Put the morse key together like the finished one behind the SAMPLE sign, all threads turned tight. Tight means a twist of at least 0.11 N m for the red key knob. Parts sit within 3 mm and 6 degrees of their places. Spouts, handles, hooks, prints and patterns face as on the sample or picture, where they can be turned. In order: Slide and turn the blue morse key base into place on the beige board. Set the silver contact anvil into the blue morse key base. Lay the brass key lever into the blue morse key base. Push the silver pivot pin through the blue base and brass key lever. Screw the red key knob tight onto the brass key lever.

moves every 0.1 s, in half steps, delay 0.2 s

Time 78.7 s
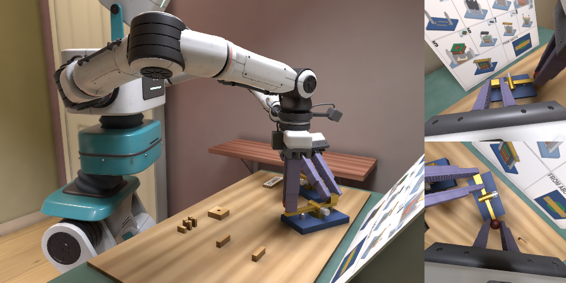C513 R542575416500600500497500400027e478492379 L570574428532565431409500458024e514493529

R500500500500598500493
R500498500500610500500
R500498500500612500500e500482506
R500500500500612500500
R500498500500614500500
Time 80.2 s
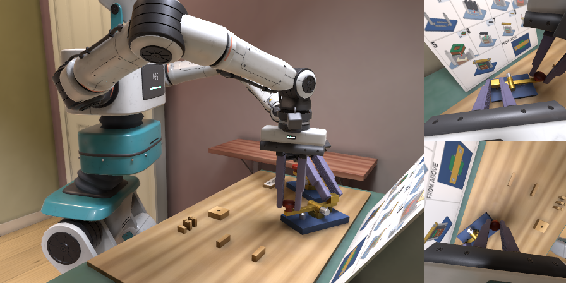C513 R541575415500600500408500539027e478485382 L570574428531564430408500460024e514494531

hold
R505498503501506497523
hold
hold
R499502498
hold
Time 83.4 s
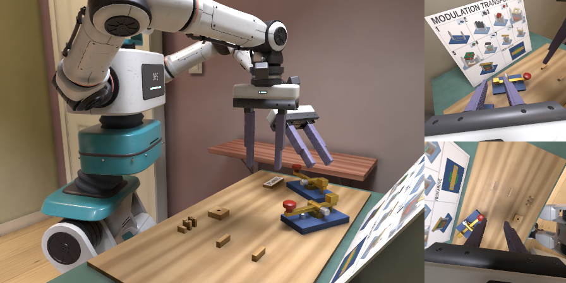C513 R527552418501600500409501541050e465476376 L565557438532565431409500458045e510475540

hold
hold
hold
hold
hold
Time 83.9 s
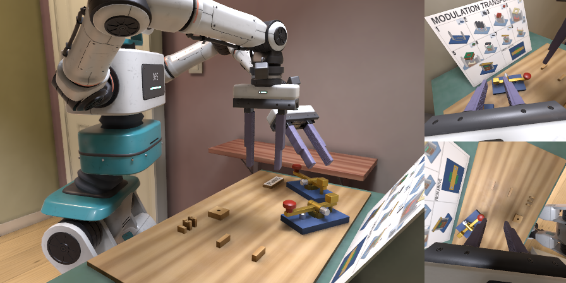C513 R527552418501600500409501541050e465476376 L565557438532565431409500458045e510475540

done
